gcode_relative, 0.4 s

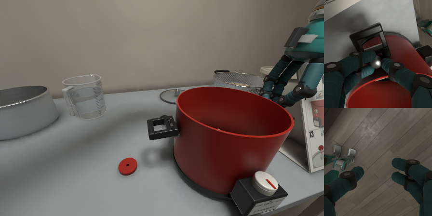R 441 -374 301, -1 0 -100, 31 -95 0, 40, tips 0 -29 146, 12 28 147, -12 28 147. L 516 68 153, -18 12 -97, -83 -55 9, 7, tips 0 13 146, 12 -11 146, -12 -13 146. Base. Head 46 29. Camera 171 65 273, 61 63 -48, 72 -70 0

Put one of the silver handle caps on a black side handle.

T2 G91 G1 X-1.0 Y0.7 Z-4.8 A0.0 B0.0 C0.0 S0.0
T2 M100 (thumb) 0.0 -1.9 -0.1
T2 M100 (index) 0.0 1.0 -0.3
T2 M100 (middle) 0.0 1.4 -0.3
